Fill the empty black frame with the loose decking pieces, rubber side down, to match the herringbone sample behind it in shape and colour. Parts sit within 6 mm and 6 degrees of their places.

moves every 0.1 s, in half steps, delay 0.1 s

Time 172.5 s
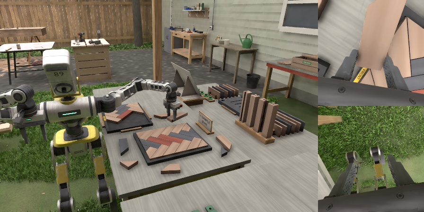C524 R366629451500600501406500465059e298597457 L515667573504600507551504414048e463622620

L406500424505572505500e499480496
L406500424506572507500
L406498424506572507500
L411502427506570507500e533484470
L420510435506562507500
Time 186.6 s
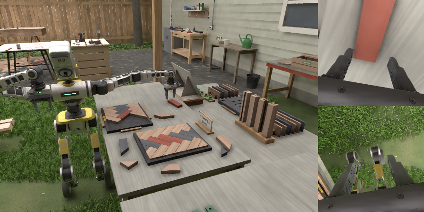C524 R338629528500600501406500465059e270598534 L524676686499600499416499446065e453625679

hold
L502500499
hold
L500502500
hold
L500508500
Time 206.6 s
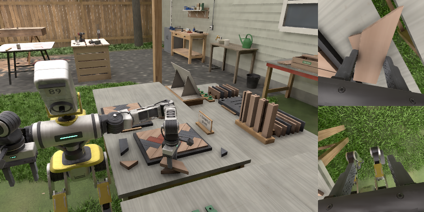C524 R388629390500600501406500466059e320598397 L515670463505599511458512410048e510627529

hold
hold
B497500500
B490500500
B482500500
B475500500
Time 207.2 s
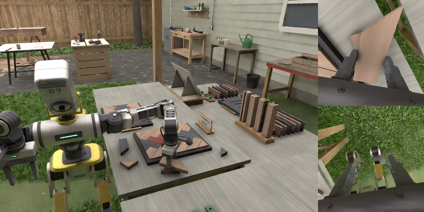C524 R387629394500600501406500466059e319598400 L514670467505599511457512410048e509627533

B468500500
B461500500
B455500500
B450500500
B445500500
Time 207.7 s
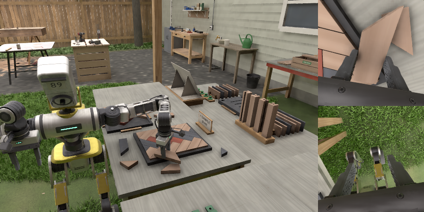C524 R379629415500600501406500466059e311598421 L506670488505599511457512410048e501627554

B441500500
B437500500
B434500500
B432500500
B431500500
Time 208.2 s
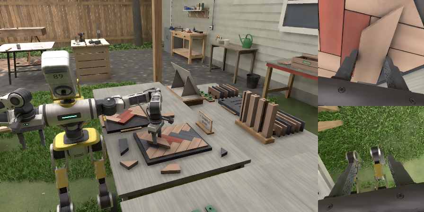C524 R367629448500600501406500466059e299598455 L494670522505599511457512410048e489627587

B430500500
B430500500
B431500499
B433500499
B435500500
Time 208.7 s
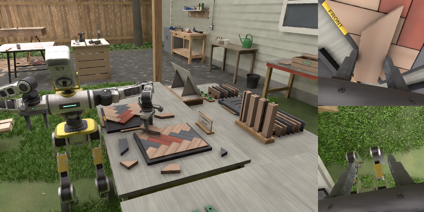C524 R353629485500600501406500466059e286598491 L481670558505599511457512410048e476627623

B438500500
B442500500
B447500500
B452500500
B457500500
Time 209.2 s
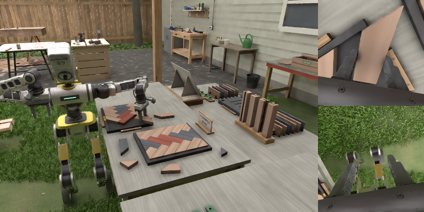C524 R343629514500600501406500466059e275598521 L470670587505599511457512410048e465627653

B463500500
B470500500
B477500500
B484500500
B491500500
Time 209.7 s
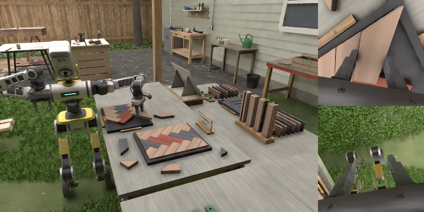C524 R338629529500600501406500466059e270598535 L465670602505599511457512410048e460627667

hold
hold
hold
hold
hold
L501502496
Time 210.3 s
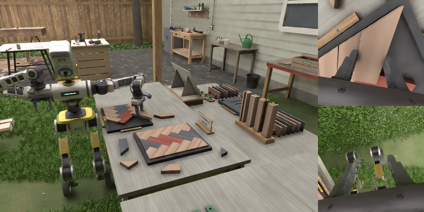C524 R337629529500600501406500466059e270598536 L464670602505599511457512410048e460627668

L500506494
L501508496
L500510500
L500518500
L500528500
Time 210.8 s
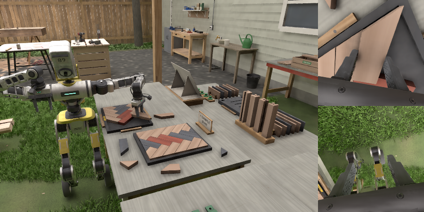C524 R337629529500600501406500466059e270598536 L465673602505599511457512410048e460627667

L501528504
L500520506
L499510504
L501502502
hold
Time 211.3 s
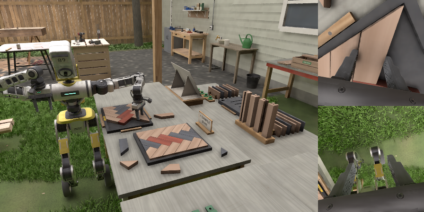C524 R337629529500600501406500466059e270598536 L465678603505599511457512410048e460626669

hold
L500500500500498500510
L500500500500498500509
L500498500500500500500
hold
L500498500
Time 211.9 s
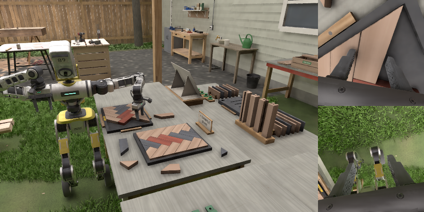C524 R337629529500600501406500466059e270598536 L465678603505599511458512410057e460626669

L500486500
L504474501500498500508
L521474507498492501500
L545480514496482499500
L580486526494466500500
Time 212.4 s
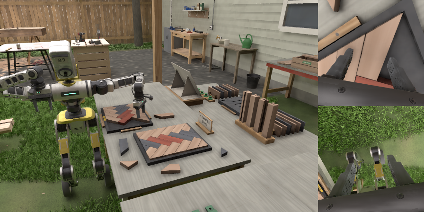C524 R337629529500600501406500466059e269598536 L470673604504599509464510407065e459625670

L608492532492454500500
L623498539492448500500
L623504539492448500500
L611512536492452500500
L595520530494460500500
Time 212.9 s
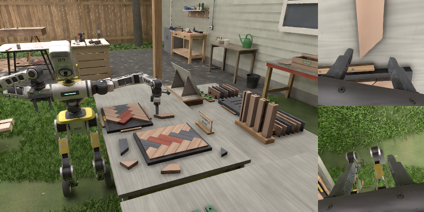C524 R337629529500600501406500466059e269598536 L501673614500600502510502401065e459625670

L570522520496472499500
L542520511498482499500
L518512505
L504504501
hold
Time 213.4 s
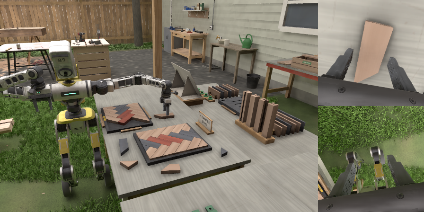C524 R337629529500600501406500466059e269598536 L512677617500600500525500403065e460626667

hold
L499516498
L499530498
L499522498
L500508500500500500460
L498502501500500500460
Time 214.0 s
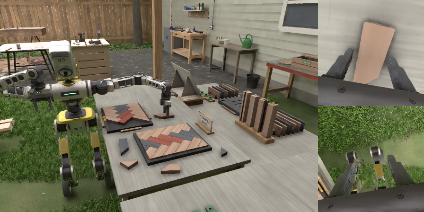C524 R337629529500600501406500466059e270598536 L512681617500600500525500403065e460626667

L500500500500500500460
L500500500500500500490
L500496500500500500490
L500476500500500500490
L498456499
